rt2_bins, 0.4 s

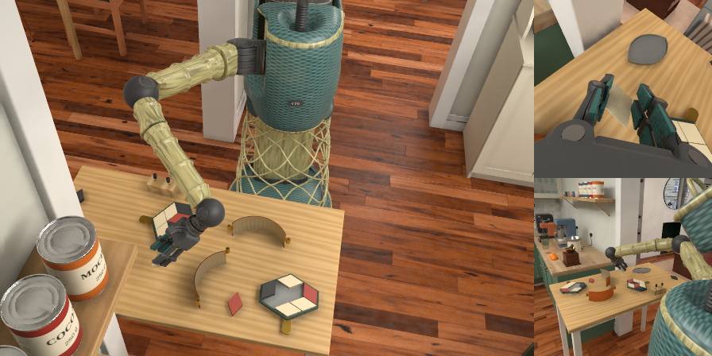R 904 -440 982, 18 -67 -72, -97 -26 0, 41. Camera 1868 -182 2456, -66 4 -75, 0 100 5

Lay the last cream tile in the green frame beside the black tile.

0 139 164 145 128 129 187 183
